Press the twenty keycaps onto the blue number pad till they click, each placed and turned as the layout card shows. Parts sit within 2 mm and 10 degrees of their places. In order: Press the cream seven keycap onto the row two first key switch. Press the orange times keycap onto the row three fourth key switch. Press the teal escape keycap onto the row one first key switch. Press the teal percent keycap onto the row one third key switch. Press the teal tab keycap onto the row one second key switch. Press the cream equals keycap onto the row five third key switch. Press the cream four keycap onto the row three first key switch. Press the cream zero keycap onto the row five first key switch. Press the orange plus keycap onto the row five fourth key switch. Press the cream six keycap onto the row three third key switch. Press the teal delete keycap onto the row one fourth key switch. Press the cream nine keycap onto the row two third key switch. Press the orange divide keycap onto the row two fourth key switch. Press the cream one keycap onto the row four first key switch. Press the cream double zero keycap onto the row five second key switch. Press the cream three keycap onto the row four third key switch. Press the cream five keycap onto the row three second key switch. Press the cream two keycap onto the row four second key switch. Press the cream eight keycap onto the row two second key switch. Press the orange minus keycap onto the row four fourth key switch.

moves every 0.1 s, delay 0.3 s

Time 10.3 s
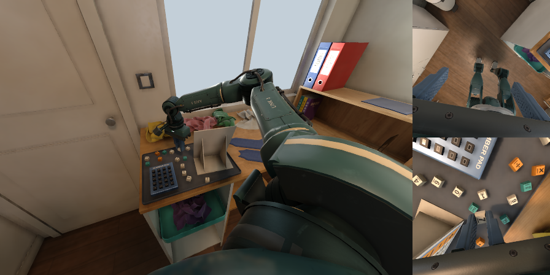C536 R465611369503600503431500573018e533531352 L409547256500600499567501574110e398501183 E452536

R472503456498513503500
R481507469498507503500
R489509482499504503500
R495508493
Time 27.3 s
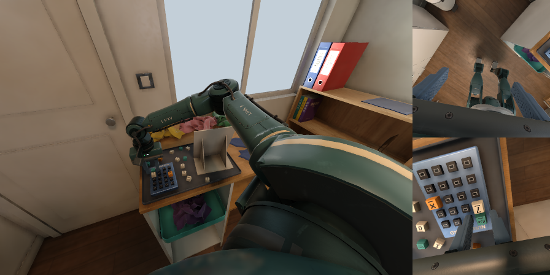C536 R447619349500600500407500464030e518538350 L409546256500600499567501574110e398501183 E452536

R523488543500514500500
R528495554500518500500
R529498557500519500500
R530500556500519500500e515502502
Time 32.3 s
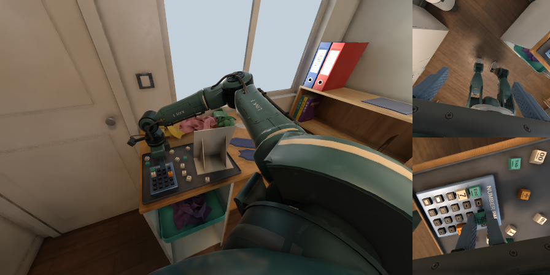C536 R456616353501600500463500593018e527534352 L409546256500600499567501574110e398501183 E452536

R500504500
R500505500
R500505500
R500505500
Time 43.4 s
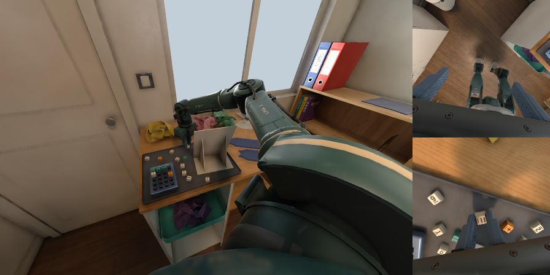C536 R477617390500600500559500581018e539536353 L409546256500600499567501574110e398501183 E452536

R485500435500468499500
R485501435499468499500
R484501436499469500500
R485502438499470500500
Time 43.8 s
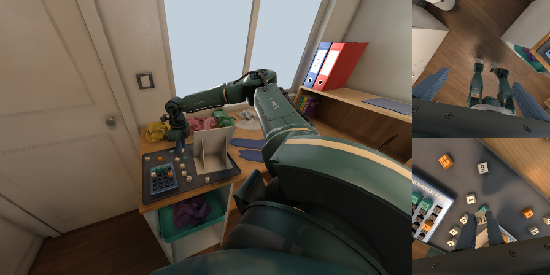C536 R472611367500600501522499598018e542531352 L409547256500600499567501574110e398501183 E452536

R488505448499475500500
R492509461499481500500
R495508478499489500500e487499499
R498505491
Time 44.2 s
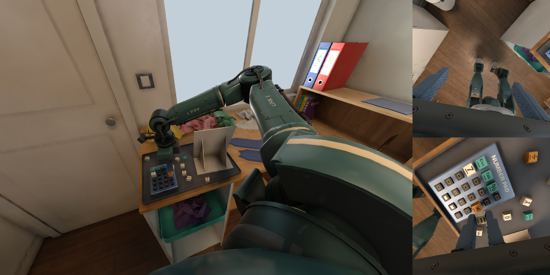C536 R466612340500600501477500597018e534530352 L409546256500600499567501574110e398501183 E452536

R499501499500499500500
R500501500
hold
hold
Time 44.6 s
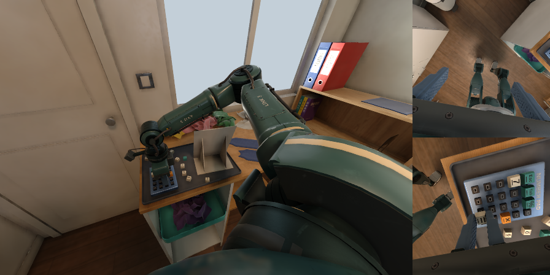C536 R465614332500600500464500593018e531530352 L409546256500600499567501574110e398501183 E452536

R500503500
R500507501
R500508501
R500506500
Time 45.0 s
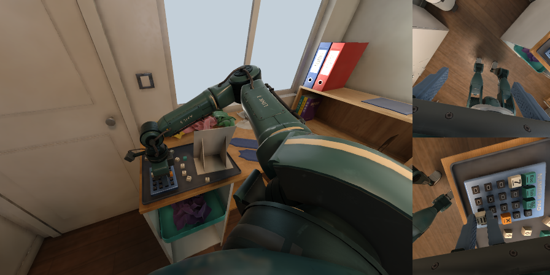C536 R464615332500600500463500593018e531530352 L409546256500600499567501574110e398501183 E452536

R500504500
R500503500500500500492
R500504500
R500505500
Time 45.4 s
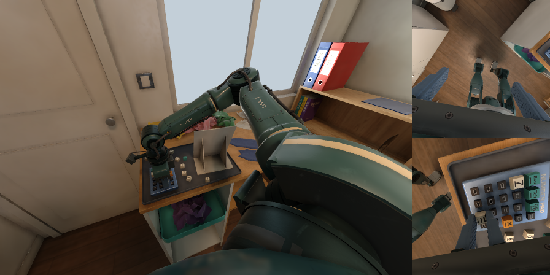C536 R464617332500600500463500593018e530532352 L409546256500600499567501574110e398501183 E452536

R500505500
R500505500
hold
hold
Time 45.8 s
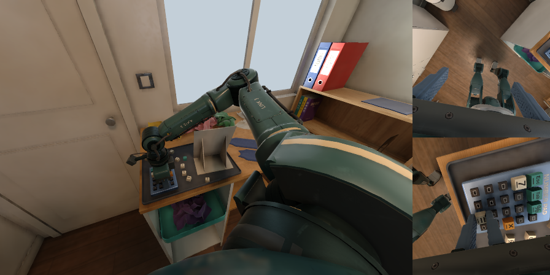C536 R464619332500600500463500593018e530532352 L409546256500600499567501574110e398501183 E452536

R500503500
R500501500500500500515
R500501500500500500512
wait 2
R501498501500501500500
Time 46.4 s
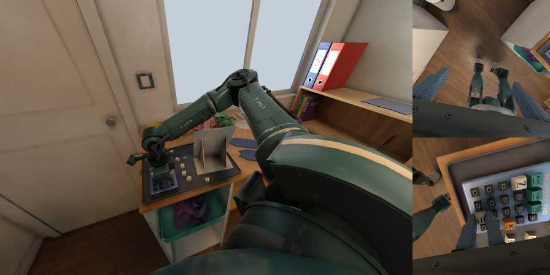C536 R464619332500600500463500593023e530532352 L409547256500600499567501574110e398501183 E452536

R503488502500503500500
R508477505500507498500
R526479515502521490500
R543489523503534484500
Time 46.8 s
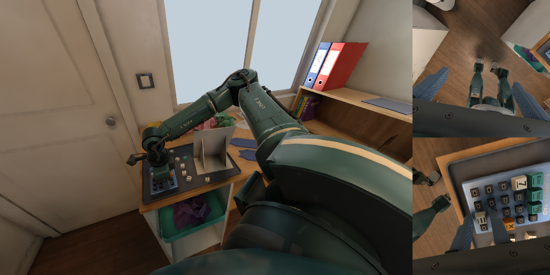C536 R465618332501600500464500593030e531532352 L409546256500600499567501574110e398501183 E452536

R544501523501535484500e520508502
R536508518500528487500e514511502
R522509510499516491500
R508505504500507496500
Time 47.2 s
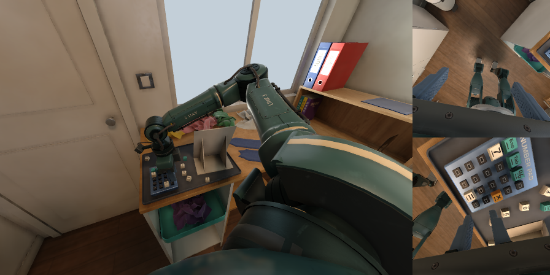C536 R479612340518598499504500600030e539530352 L409546256500600499567501574110e398501183 E452536

R502502501
hold
hold
hold
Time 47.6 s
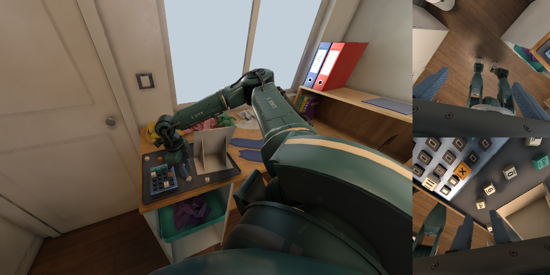C536 R485614343525597495520500598030e540532352 L409547256500600499567501574110e398501183 E452536

R499510500500500500494
R499521500
R500524500
R500520500
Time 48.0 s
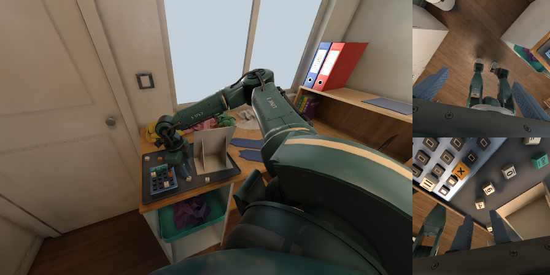C536 R485615343525597495519500598030e540533352 L409547256500600499567501574110e398501183 E452536

R500512500e499510501
R500505500e503510501
Re503506501
hold
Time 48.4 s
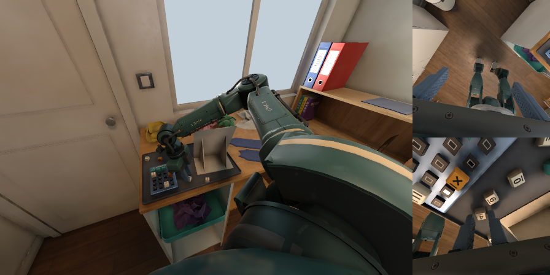C536 R485624343525597495520500598024e538537353 L409547256500600499567501574110e398501183 E452536

hold
R500500500500500500492
hold
hold
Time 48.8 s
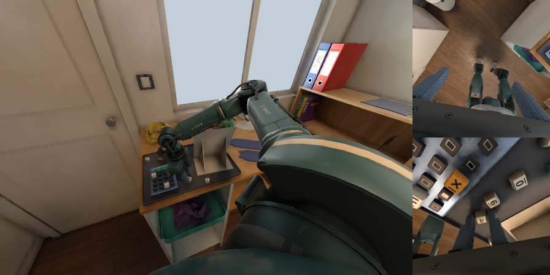C536 R484626343525597495520500598024e538540353 L409548256500600499567501574110e397501183 E452536

hold
hold
hold
hold
hold
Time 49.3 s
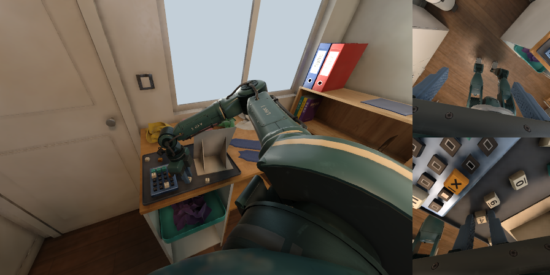C536 R485625343525597495520500598018e538540353 L409548256500600499567501574110e397501183 E452536

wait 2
R500486500500499500497
R498471500500496500500
R491467499500483500500
R483474498499468499500
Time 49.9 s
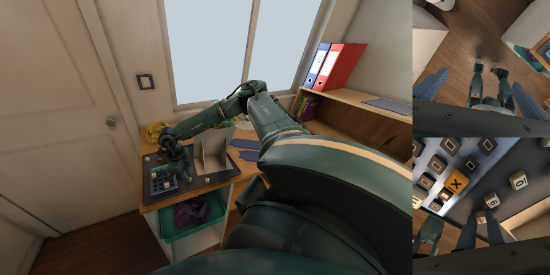C536 R485623343525597495519500598018e539539353 L409548256500600499567501574110e397501183 E452536

R476485498500455499500
R473495498500449500500e473491497
R471499497500447500500
R470499497500447500500
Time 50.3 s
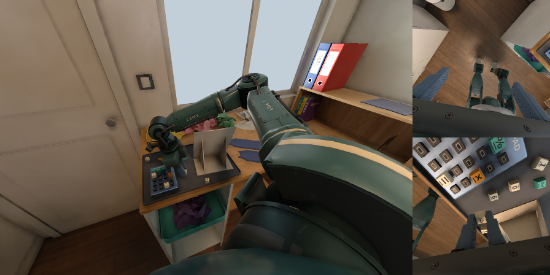C536 R477612343524597508468500595018e534534353 L409548256500600499567501574110e398501183 E452536

R469501496500446500500
R469501496500446500500
R469500496500447500500e488497497
R470500495500448500500e492497498
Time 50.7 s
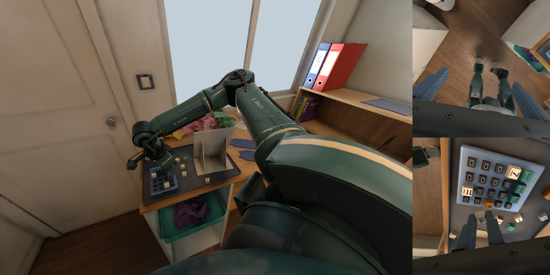C536 R466612341514597522415500552018e525533351 L409548256500600499567501574110e397501183 E452536

R475504495500456500500e494501499
R481509496500466500500e496504500
R489508498500480500500
R495505499500491500500
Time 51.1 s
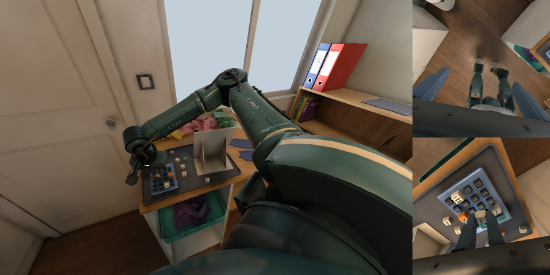C536 R453613339495597526402500482018e521532351 L409548256500600499567501574110e397501183 E452536

hold
hold
hold
R500504500
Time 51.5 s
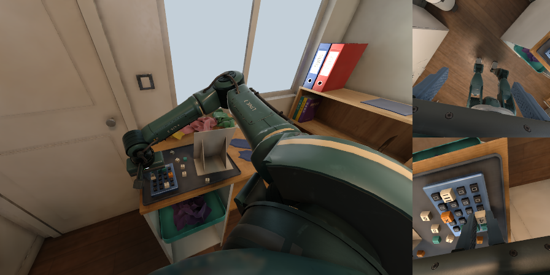C536 R450616338491597524407500464018e520533350 L409548256500600499567501574110e397501183 E452536

R500507500499500501500
R500507501
R500505501500500500500
R500504500
R500504500500500500493
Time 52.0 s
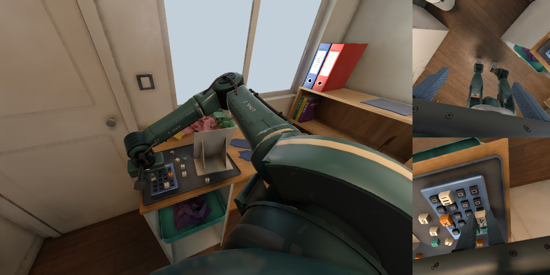C536 R450618339490597524407499464018e520535351 L409548256500600499567501574110e397501183 E452536

R500505500
R501505500
R501506500
R500505501
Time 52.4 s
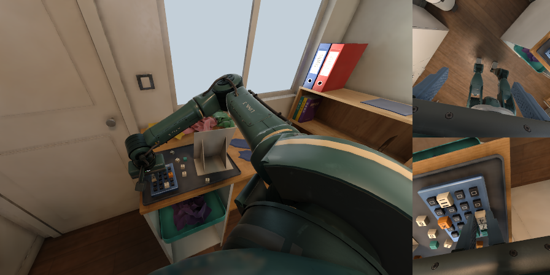C536 R450619339490597524407499464017e520536351 L409548256500600499567501574110e397501183 E452536

hold
hold
hold
R500502501
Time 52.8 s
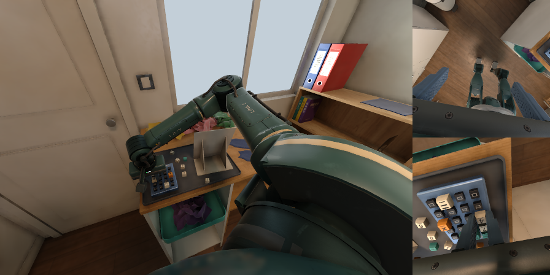C536 R450620339490597524407499464017e520536351 L409548256500600499567501574110e397501183 E452536

R500501501500500500514
R500500500500500500513
hold
hold
R500498501
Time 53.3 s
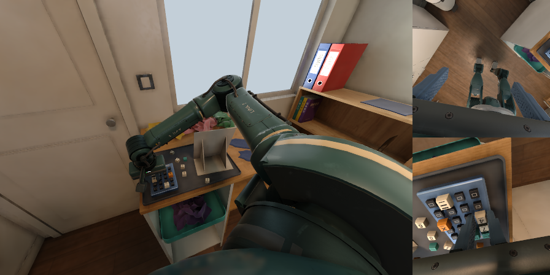C536 R450620338490597524407499464030e520536351 L409548256500600499567501574110e397501183 E452536

R502489502
R506480505501502500500
R520481518503506501500
R535487531505510501500
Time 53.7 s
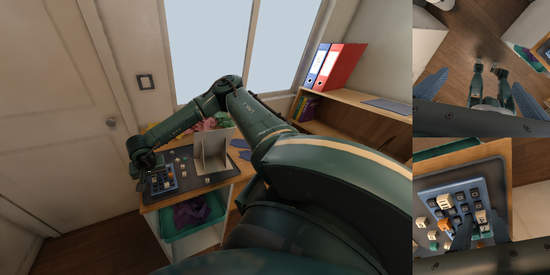C536 R451618339490597524407499464030e521535351 L409548256500600499567501574110e397501183 E452536

R545495539506512501500
R544499539506512501500e543500501
R537505532505511500500
R526508523504508500500
